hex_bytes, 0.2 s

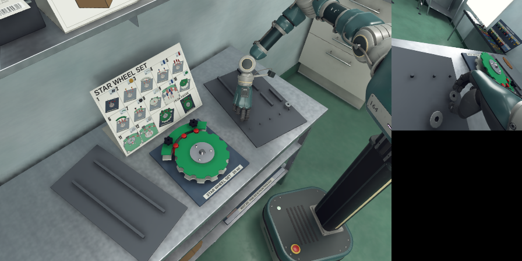R 216 1006 832, -1 100 0, -13 0 -99, 32, tips 15 23 124, 23 70 125, 6 71 125, -10 40 66, -22 39 60. Base. Camera 1812, 0 80 59, 100 -1 0

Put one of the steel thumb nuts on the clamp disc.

7FF802842800800800A99800800800800800800800800800800800800800800800800800800
